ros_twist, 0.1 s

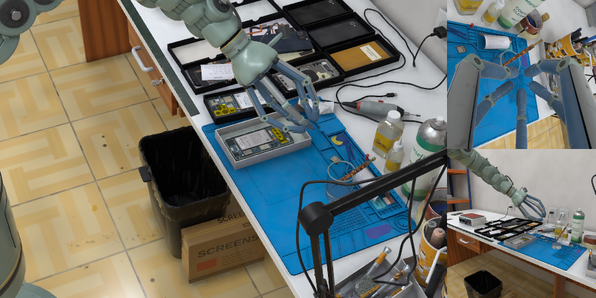R 730 -165 183, 48 -62 -62, -79 -62 0, 22, tips 0 -17 191, 16 -5 191, 10 14 191, -10 14 192, -17 -5 192. Camera 134 -1015 1158, 30 62 -72, 91 -41 3

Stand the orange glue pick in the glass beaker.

finished: true
